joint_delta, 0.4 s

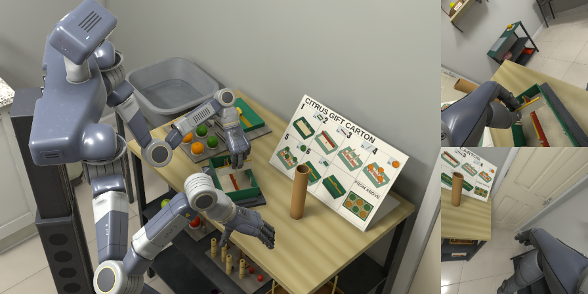R joints 83 67 -50 108 68 -97 8, 423 -409 1241, 0 0 -100, 100 0 0, 96, tips 15 -12 123, 21 106 124, 4 106 125, -13 107 122, -28 104 102. L joints -32 38 55 85 10 -109 -93, 493 114 1024, 7 -2 -100, -19 98 -3, 0, tips 15 -40 125, 24 -53 126, 6 -54 125, -10 -43 56, -22 -42 51. Torso joints 750. Base. Camera 215 -1300 2335, 12 75 -65, 99 -15 0

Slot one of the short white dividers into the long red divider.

L505502488471507498475501t502488496i498507497m500505498r500501500l500500500 B500500500
